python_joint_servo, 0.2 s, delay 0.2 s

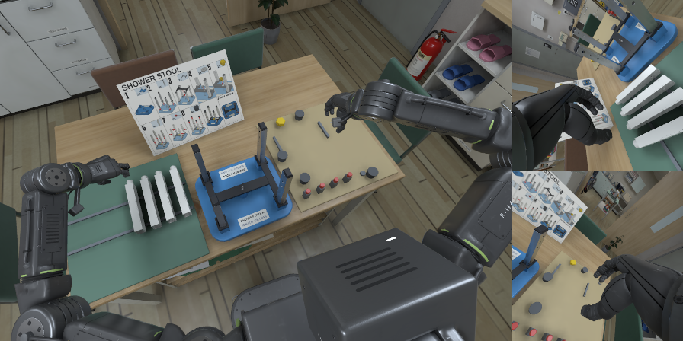R joints 134 59 -117 119 80 -74 62, 499 -241 1112, 1 -6 -100, 100 -6 1, 50, tips 12 8 104, 20 71 106, 5 70 105, -8 34 55, -18 33 50. L joints 63 64 -49 78 101 -71 -74, 580 389 991, 33 11 -94, -28 96 1, 35, tips 13 -16 105, 20 -63 106, 5 -63 106, -8 -34 56, -18 -33 50. Torso joints 701. Base. Camera 131 118 1683, 44 -16 -88, -31 -95 2
right.servo_j([2.339, 1.038, -2.044, 2.081, 1.389, -1.289, 1.082])
right.gripper.move(0.050)
right.move_thumb(0.012, 0.008, 0.104)
right.move_index(0.020, 0.071, 0.106)
right.move_middle(0.005, 0.070, 0.105)
right.move_ring(-0.008, 0.034, 0.055)
right.move_little(-0.018, 0.033, 0.050)
left.servo_j([1.092, 1.116, -0.852, 1.361, 1.768, -1.247, -1.292])
left.gripper.move(0.035)
left.move_thumb(0.013, -0.016, 0.105)
left.move_index(0.020, -0.063, 0.106)
left.move_middle(0.005, -0.063, 0.106)
left.move_ring(-0.008, -0.034, 0.056)
left.move_little(-0.018, -0.033, 0.050)
torso.move(0.701)
base.move(0.000, 0.000, 0.000)

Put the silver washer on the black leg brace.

right.servo_j([2.337, 1.034, -2.044, 2.078, 1.389, -1.288, 1.084])
right.move_thumb(0.013, 0.007, 0.104)
right.move_index(0.020, 0.071, 0.105)
right.move_middle(0.005, 0.071, 0.105)
left.servo_j([1.092, 1.113, -0.852, 1.355, 1.768, -1.249, -1.295])
left.move_ring(-0.008, -0.034, 0.055)
left.move_little(-0.018, -0.033, 0.049)
base.move(0.001, -0.086, 0.234)
